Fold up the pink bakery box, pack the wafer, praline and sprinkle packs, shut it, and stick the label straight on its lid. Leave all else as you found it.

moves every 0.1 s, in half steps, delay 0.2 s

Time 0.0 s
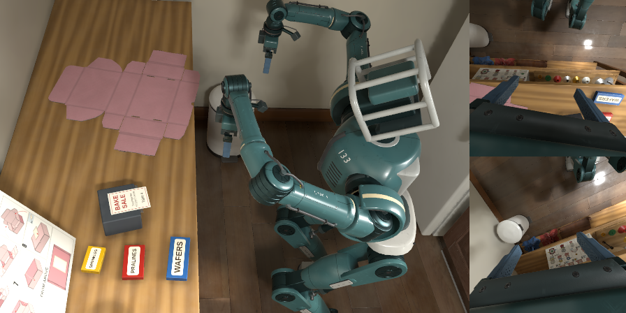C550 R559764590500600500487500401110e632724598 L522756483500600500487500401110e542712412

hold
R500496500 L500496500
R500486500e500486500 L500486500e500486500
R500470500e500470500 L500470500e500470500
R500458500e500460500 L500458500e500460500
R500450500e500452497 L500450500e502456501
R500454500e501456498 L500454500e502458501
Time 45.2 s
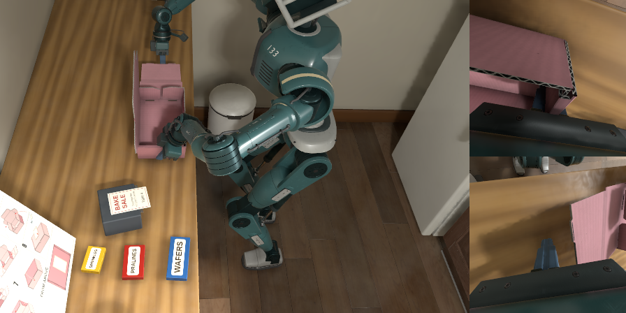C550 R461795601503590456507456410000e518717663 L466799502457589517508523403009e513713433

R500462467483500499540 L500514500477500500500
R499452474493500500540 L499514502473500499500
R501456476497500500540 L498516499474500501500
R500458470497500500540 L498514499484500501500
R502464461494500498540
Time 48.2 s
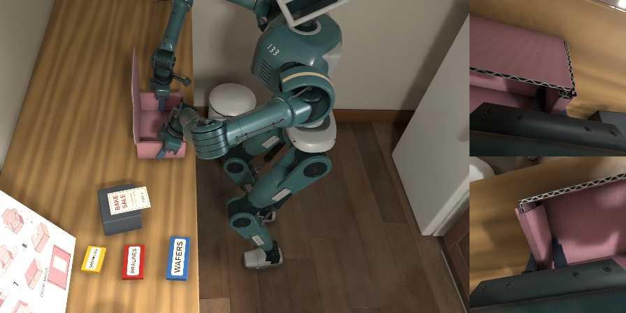C550 R463799561493600499508499400011e489704620 L466799503459591499508502400009e506710442

hold
hold
R493498510497500520508e505504519
R488500509497500540500e509514534
R485502506496500548508e508524532 L500516490
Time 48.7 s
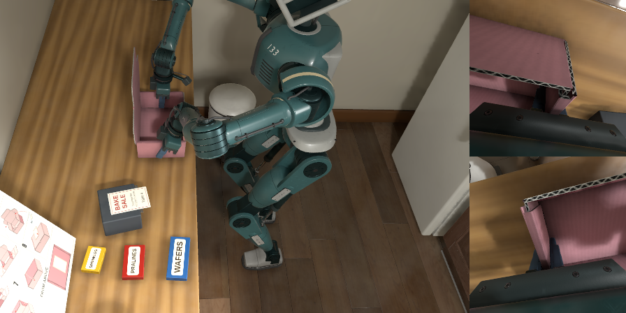C550 R464799562492600500508500400009e490704621 L466799503458591499508503400009e505710443

R489504504497500540500e506522522
R494508505498500529500
R496514505498500516500 L500514490500498503500
R499522504500498507500
R502528504
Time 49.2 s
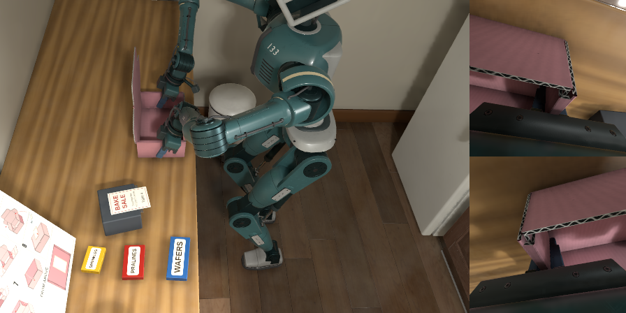C550 R461799562459591497507500400010e491708626 L466799503459591499507502400009e505710443

R502528504
hold
hold
R498502499500500500500 L498502499500500500500
hold
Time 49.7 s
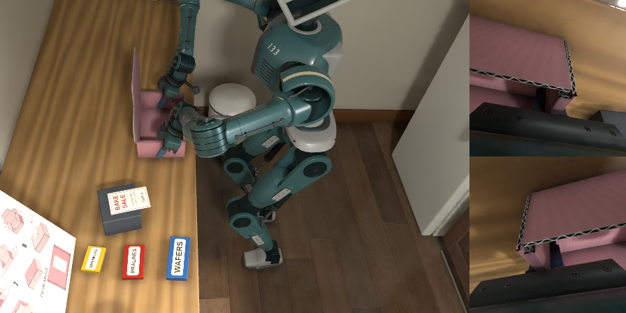C550 R461800562459591496507499400010e491710626 L466799503459591499507502400009e505710443

L498502499
hold
R500500500500500500500 L500500500
hold
hold
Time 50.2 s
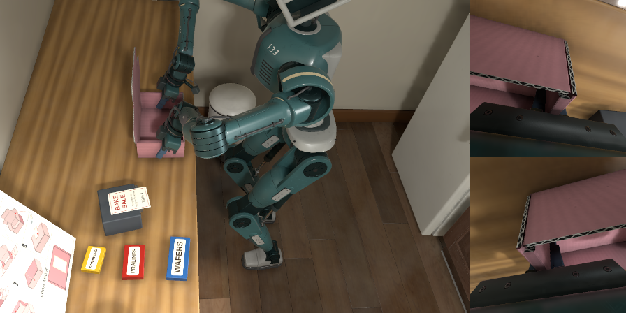C550 R461799561460591496507499400010e491710626 L466799503459591498507502400009e505710443

hold
hold
R500500500500500500516 L500500500500500500517
hold
L500502500
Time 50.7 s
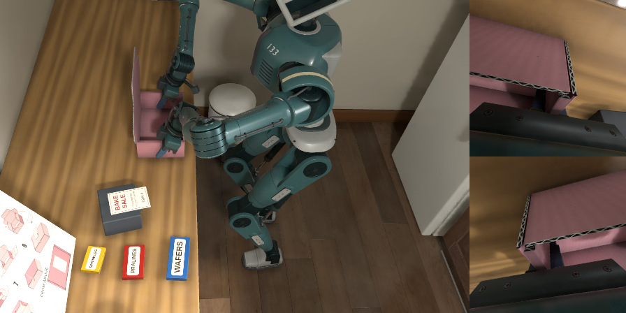C550 R461799561460592496507499400010e491709626 L466799503459591498507502400009e505710443

hold
R505492504502500501500 L507482500501500496500
R515476507502500497500 L522442501501500488500
R521456509502500491500 L528408499502502481500
R521440506500500487500 L529394495501506478500e530430480
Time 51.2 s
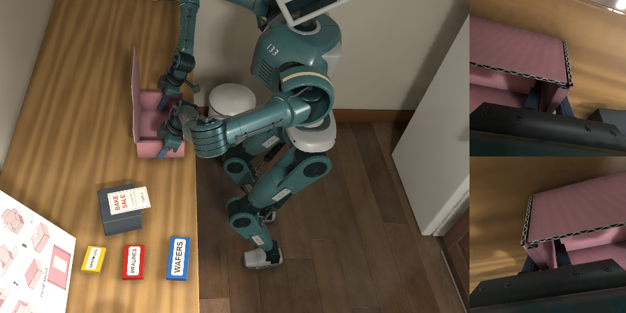C550 R462798562460592497507500400026e491709627 L467796503461592499507502400026e506709442

R518432503500502487500 L523412470499522482540e547446458
R516430502501500488500 L516450427497546488540e573478428
R513434503501496488509 L513482394498564493540
R510446510503490490500 L516498384498568496540
R504460521506480492500 L522506383497566498538
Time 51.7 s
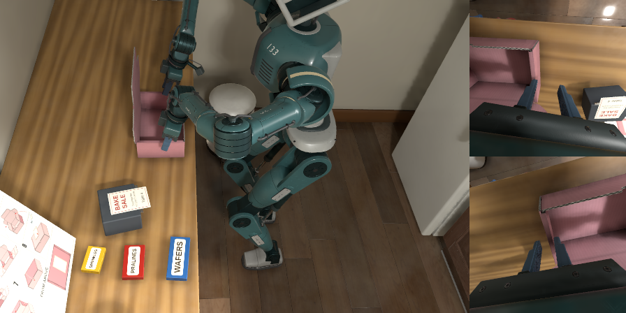C550 R467780564470595497507500400026e495698632 L473775492475597505482501402045e518695431

R500470530509470494500e521478526 L530510379497564498500e611552437
R498478536509466494500e523482530 L534514377497560498500
R498480536508466496500 L532518379497558498500
R496482538510464497500 L528518381497558498500
R498482539510464497500 L524516377497558498500
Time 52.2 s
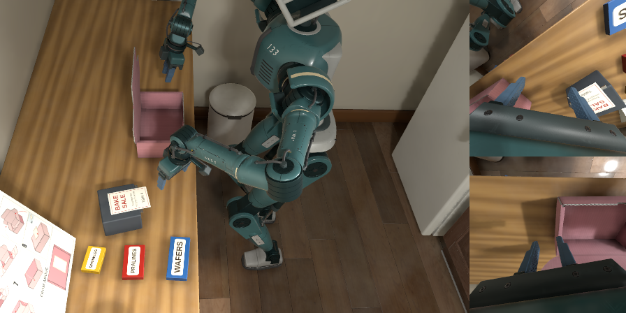C550 R468771571477597497531505405035e500692639 L481777459483597516430500429088e549706411

R498480539508464496500 L518516375497558498500
R496478538508464496500 L510516374497558498500
R496480538510466497500 L505516378498556499500
R497482533510468497500 L502514388497552500500
R499486524507474498500 L502510416497540500500
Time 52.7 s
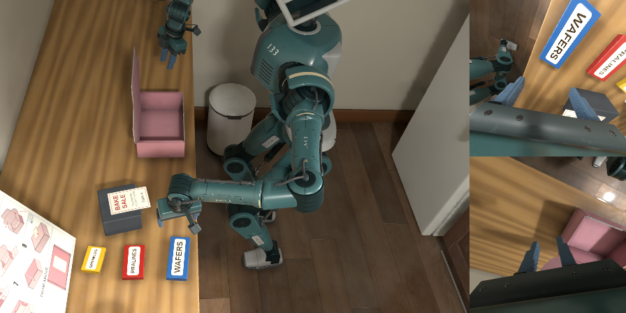C550 R467765581480598497562510422035e507691648 L487782424495598520403500476088e562712408

R498492516504486498500 L499506449497524500500
R500498507501494498500 L498502476497512500500
R500500503
hold
hold
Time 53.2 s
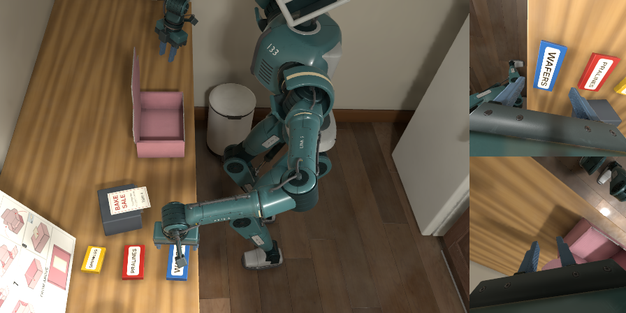C550 R467762586482598498574512434035e510691652 L487784408500598520400499502088e559712409

hold
L504540495498502499494
L508578493
L506578495
L503558500500500500462
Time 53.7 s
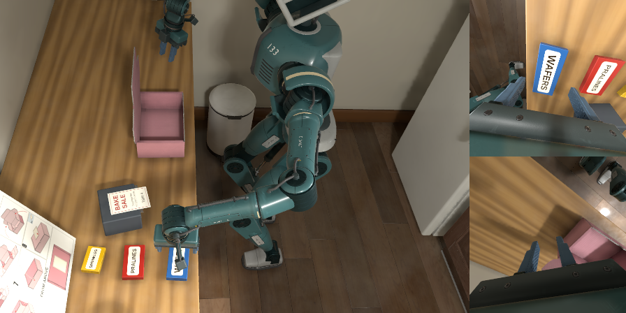C550 R467762586482598498574512434035e510691652 L488787407500598519400500502086e558713409

L502534501
L500516503
L500506500
hold
hold
